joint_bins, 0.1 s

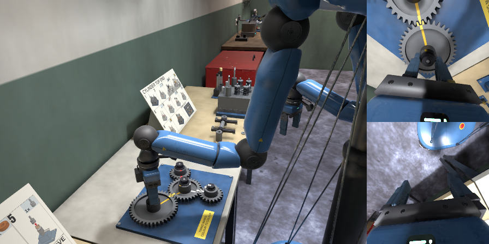R joints 0 -29 138 0 -109 0, 251 -215 108, 0 0 -100, 0 100 0, 94. L joints 47 3 104 0 -108 20, 332 489 76, 0 0 -100, -92 39 0, 40. Torso joints 756. Base. Camera -303 866 697, 70 -57 -43, -65 -76 -4

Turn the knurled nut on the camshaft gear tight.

128 128 128 128 128 128 255 128 128 128 128 128 128 58 128 128 128 128
